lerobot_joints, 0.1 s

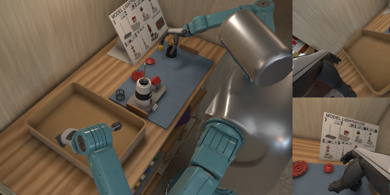R joints 114 78 -117 119 51 -43 93, 531 -324 127, 18 42 -89, 91 -41 0, 77, tips 15 1 125, 21 93 125, 4 93 125. L joints 11 82 23 121 78 -83 28, 443 422 247, 0 0 -100, -100 0 0, 96, tips 15 12 123, 21 -106 124, 4 -106 125. Torso joints 254. Base. Camera 85 647 975, 32 -56 -77, -84 -53 4
{"right_j1.pos": 113.6, "right_j2.pos": 77.8, "right_j3.pos": -117.0, "right_j4.pos": 118.8, "right_j5.pos": 51.1, "right_j6.pos": -43.1, "right_j7.pos": 92.9, "right_grip.pos": 81, "right_thumb_x.pos": 15.1, "right_thumb_y.pos": 0.6, "right_thumb_z.pos": 124.5, "right_index_x.pos": 21.0, "right_index_y.pos": 92.7, "right_index_z.pos": 125.5, "right_middle_x.pos": 4.3, "right_middle_y.pos": 93.3, "right_middle_z.pos": 125.5, "left_j1.pos": 11.0, "left_j2.pos": 81.6, "left_j3.pos": 23.4, "left_j4.pos": 121.1, "left_j5.pos": 77.6, "left_j6.pos": -82.8, "left_j7.pos": 27.7, "left_grip.pos": 100, "left_thumb_x.pos": 15.1, "left_thumb_y.pos": 12.0, "left_thumb_z.pos": 123.1, "left_index_x.pos": 21.2, "left_index_y.pos": -105.6, "left_index_z.pos": 124.2, "left_middle_x.pos": 4.1, "left_middle_y.pos": -106.2, "left_middle_z.pos": 125.3, "t1.pos": 254.3, "forward.pos": 0.0, "left.pos": 0.0, "turn_left.pos": 0.0}

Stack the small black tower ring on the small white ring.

{"right_j1.pos": 110.5, "right_j2.pos": 79.7, "right_j3.pos": -115.5, "right_j4.pos": 119.2, "right_j5.pos": 42.2, "right_j6.pos": -49.9, "right_j7.pos": 107.5, "right_grip.pos": 81, "right_thumb_x.pos": 15.2, "right_thumb_y.pos": 0.5, "right_thumb_z.pos": 124.5, "right_index_x.pos": 21.0, "right_index_y.pos": 92.7, "right_index_z.pos": 125.4, "right_middle_x.pos": 4.2, "right_middle_y.pos": 92.4, "right_middle_z.pos": 125.5, "left_j1.pos": 11.0, "left_j2.pos": 81.6, "left_j3.pos": 23.4, "left_j4.pos": 121.1, "left_j5.pos": 77.6, "left_j6.pos": -82.7, "left_j7.pos": 27.7, "left_grip.pos": 100, "left_thumb_x.pos": 15.1, "left_thumb_y.pos": 12.0, "left_thumb_z.pos": 123.1, "left_index_x.pos": 21.2, "left_index_y.pos": -105.6, "left_index_z.pos": 124.2, "left_middle_x.pos": 4.1, "left_middle_y.pos": -106.2, "left_middle_z.pos": 125.3, "t1.pos": 254.3, "forward.pos": -0.1, "left.pos": -0.1, "turn_left.pos": 0.0}
